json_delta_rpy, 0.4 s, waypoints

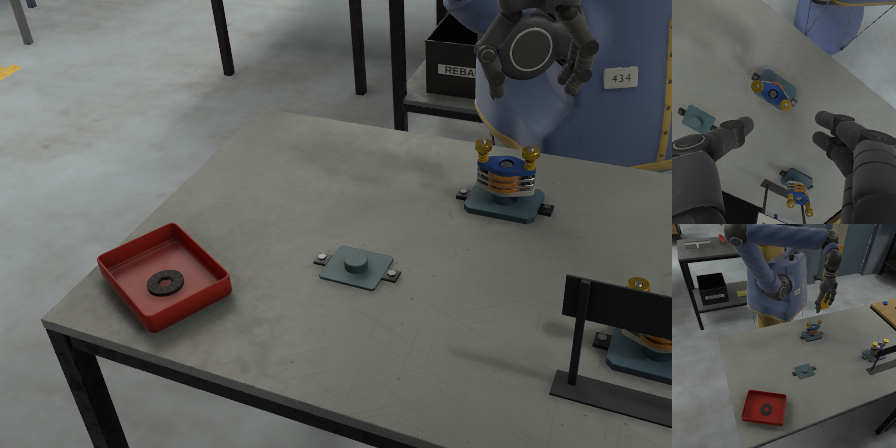R 488 -383 227, 0 0 -100, 10 99 0, 80, tips 0 -52 177, 15 50 178, -15 51 178. Base. Camera 1474 -818 773, -80 10 -59, 19 98 -8

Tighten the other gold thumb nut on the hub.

{"done": true}
